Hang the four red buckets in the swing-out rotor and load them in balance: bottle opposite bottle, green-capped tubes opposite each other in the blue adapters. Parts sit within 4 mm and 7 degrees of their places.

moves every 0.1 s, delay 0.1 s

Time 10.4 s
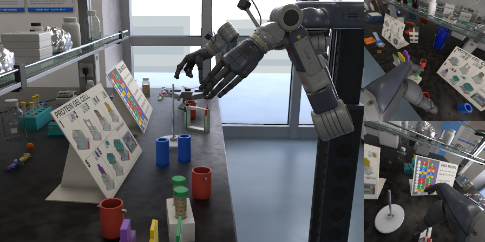C517 R503576653475595480416489553096t515488623i523605624m506606625r489545594l477550599e547562721 L519553511453575546557485581096t515512623i521394624m504394625r487393622l472396602e597578507

Rl500497475
Rr500500496l500500493
Rr500500498l501500498
Rl501500498 Lr500503501
Li501500500m501500500r500525500l501510505
Rl500500498 Li502500500m502500500r501555484l504540505
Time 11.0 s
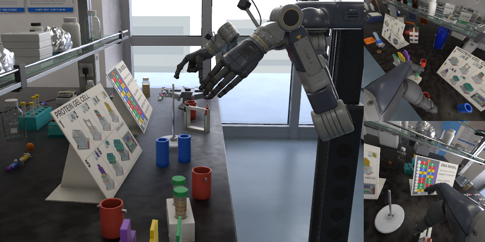C517 R503576653475595480416489553096t515488623i523606624m506606625r490540566l479538562e547562721 L519553511453575546557485581096t515512623i521394624m504394625r487394622l472396602e597578507

Li502500500r502559458l507562484
Rl500500499 Lr502538446l506552457
Rl500501499 Lr502513462l503525456
Ll500503475
Lr500500496l500500493
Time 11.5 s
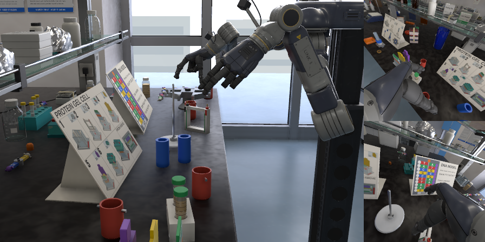C517 R503576653475595480416489553096t515488623i523606624m506606625r490540566l479539560e547562721 L519553511453575546557485581096t515512623i523394624m506394625r490460570l479462570e597578507

L499500501t500495501i501508501m500505500r500500498l500499495
L491504502499500500500t500488501i501515501m500512500
L480509503498499499500m500512500
L468515505496499498500t500494500i500504500m500510500
L460518506495499498500t500495500i500501500l501500500
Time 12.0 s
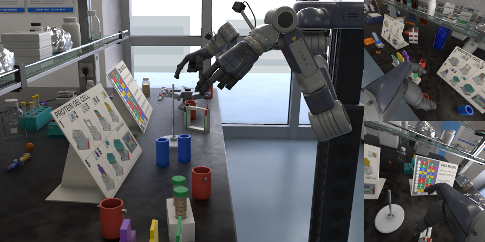C517 R503576653475595480416489553096t515488623i523606624m506606625r490540566l479539560e547562721 L514555511453576545556486582081t515502624i524408625m506404625r490460566l478461559e594579507

L455521506495498499500t500494501i499503500m500502500e478500502
L453522504494498499500t500485501i499508500m500505500r500499498l501500498e477498502
L453523501494498498500t500499500i499500500m501500500r500499500l500501500e475497503
L454524497494497498500i500497500r500500501l500500501e475496504
L455525492493497498500m500498500l500500501e476496504
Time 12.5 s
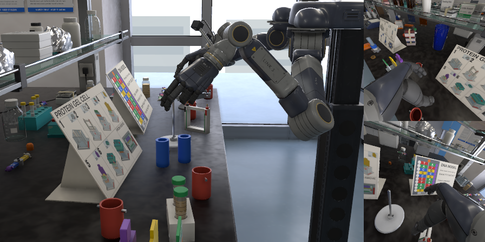C517 R503576653475595480416489553096t515488623i523606624m506606625r490540566l479539560e547562721 L489567513456582536554492584063t515491625i523413625m506411625r490459565l479461558e582578508

L457526486493497498500e478496504
L461527479494497499500e480496504
L466527472494498499500e483495503
L474526464494498498500e486494502
L480524459494497498500e489493501
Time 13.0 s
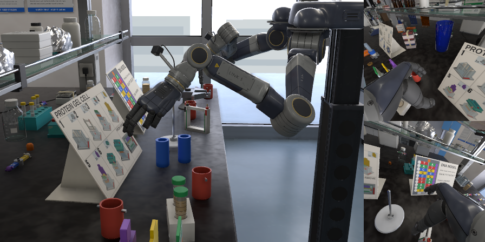C517 R503576653475595480416489554096t515488623i523606624m506606625r490540566l479539560e547562721 L466583503459588525550499587073t515497624i523409625m506409625r490460566l479461560e570576510

L485523455495497499500e490493500
L489523453495497499500e490493500
L491526454495497498500e489493502
L492528458495497498500e486492503
L493531464495497499500
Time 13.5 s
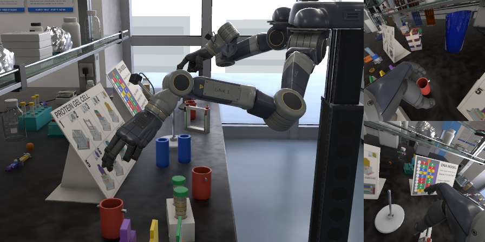C517 R503576653475595480416489553096t515488623i523606624m506606625r490540566l479539560e547562721 L457597478462591515547505588073t515497624i523409625m506409625r490460566l479461560e564571510

L495532472495497499500
L498526484496498499500
L500518493497498499500
L501509498498499500500
hold
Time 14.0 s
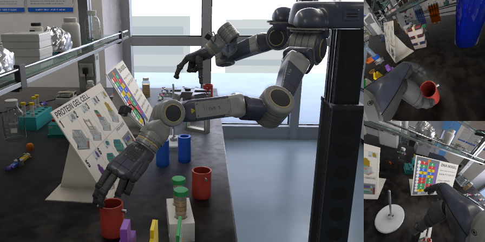C517 R503576653475595480416489553096t515488623i523606624m506606625r490540566l479539560e547562721 L454613465465593507544509590073t515497624i523409625m506409625r490460566l479461560e558571513

hold
hold
hold
L502498502
hold
L502498501
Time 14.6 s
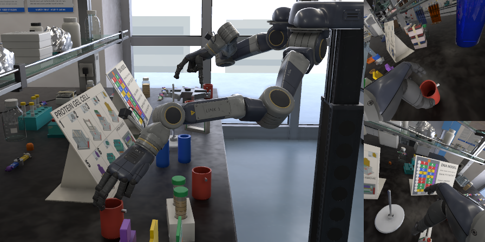C517 R503576653475595480416489553096t515488623i523606624m506606625r490540566l479539560e547562721 L454613465464593506543510589073t515497624i523409625m506409625r490460566l479461560e558571513

hold
hold
R502500505t500505501i501492501m500495500e504497506 L502503502500499500500t500495500i500505500m500505500
R502500510500499500500t500512501i501485501m500488500e509494513 L502508503500498500500
R503501516m500488500e514491519 L502512503t500495500m500505500
R504502519500498500500t500506500i500496500m500490500e519496520 L502513502t500495500i500505500m500505500
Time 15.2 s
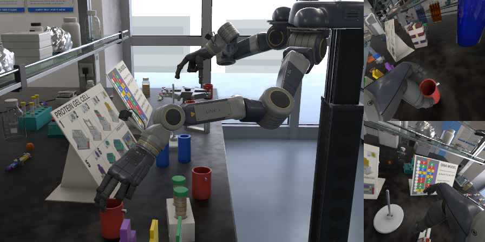C517 R503576655475595480416489553091t515493624i524597626m506601625r490540566l479539560e549560723 L454615465464593506542510590066t515494624i523413625m506413625r490460566l479461560e559572514

R504501523t500505500i500499500e525502522 L501510501t500496500m500505500
R505502526500497500500t500506501i499497500m500499500e532506522 L501507500t500496500i500505500m500505500
R505503529500497500500t500514501i499493500m500496500r500500498l500500498e537509522 Lt500496500i500505500m500505500
R505503531500497500500t500501500i499500500m500499500r499500500l501500500e540508521 Lt500496500i500505500m500505500
R506502531499497500500i500502500r500500501e542507518 Lt500501500i500505500m500505500
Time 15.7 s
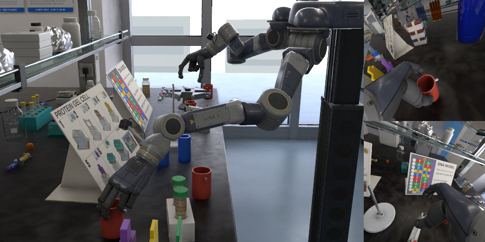C517 R505578668476595479414489549069t515506625i523588625m506591625r490540566l479539559e564561735 L454621465465593506542510590054t515488624i523419625m506420625r490460566l479461560e558573515

R505502531499497500500r500500501l500500501e542514511 Lt500499500i500501500m500501500
R505503531500497500500 Lt501482498i500507499m500507498r500500498l500500499
R505503531500497500500 Lt503464492i499515498m500514496r500500497l500500497
R505502531500498501500 L501498501t504454485i498522495m500521493l501500497
R505502531500498501500 L501494501r500500497
